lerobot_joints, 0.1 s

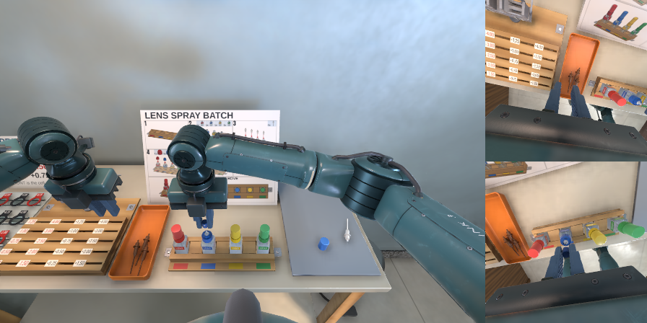R joints 73 -1 -80 85 73 -98 82, 401 87 940, -2 0 -100, 1 -100 0, 13. L joints 47 63 -44 117 72 -99 -135, 417 309 962, 11 0 -99, 2 -100 0, 20. Torso joints 425. Base. Head 0 40. Camera 114 0 1363, 76 0 -64, 0 -100 0
{"right_j1.pos": 73.1, "right_j2.pos": -0.6, "right_j3.pos": -80.3, "right_j4.pos": 84.6, "right_j5.pos": 73.1, "right_j6.pos": -98.1, "right_j7.pos": 81.9, "right_grip.pos": 12, "left_j1.pos": 47.0, "left_j2.pos": 63.1, "left_j3.pos": -44.5, "left_j4.pos": 116.6, "left_j5.pos": 71.6, "left_j6.pos": -98.7, "left_j7.pos": -135.3, "left_grip.pos": 18, "t1.pos": 425.3, "forward.pos": 0.0, "left.pos": 0.0, "turn_left.pos": 0.0, "pan.pos": 0.1, "tilt.pos": 40.1}

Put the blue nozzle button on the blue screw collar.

{"right_j1.pos": 72.1, "right_j2.pos": -0.7, "right_j3.pos": -82.0, "right_j4.pos": 83.8, "right_j5.pos": 72.2, "right_j6.pos": -95.9, "right_j7.pos": 81.6, "right_grip.pos": 7, "left_j1.pos": 47.0, "left_j2.pos": 63.1, "left_j3.pos": -44.4, "left_j4.pos": 116.6, "left_j5.pos": 71.7, "left_j6.pos": -98.8, "left_j7.pos": -135.3, "left_grip.pos": 18, "t1.pos": 424.4, "forward.pos": -0.2, "left.pos": -0.2, "turn_left.pos": 0.0, "pan.pos": 0.0, "tilt.pos": 40.1}
